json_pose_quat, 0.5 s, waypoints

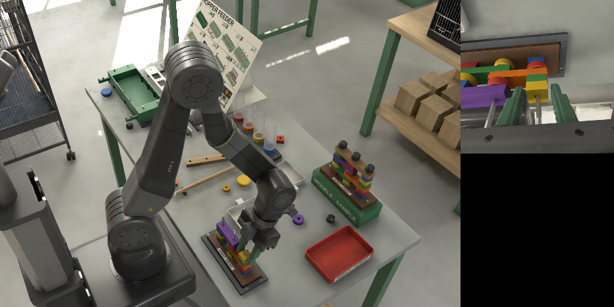R 298 -163 94, -35 -1 -94, 3 -100 0, 36. Base. Camera -89 -707 1143, 37 60 -71, 86 -51 1
{"arm": {"position": [0.298, -0.163, 0.094], "rotation": [0.001, 0.984, 0.014, -0.176], "gripper": 0.036}, "base": [0.000, 0.000, 0.000]}

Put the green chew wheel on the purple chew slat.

{"arm": {"position": [0.312, -0.155, 0.124], "rotation": [0.006, 0.983, 0.048, -0.176]}}
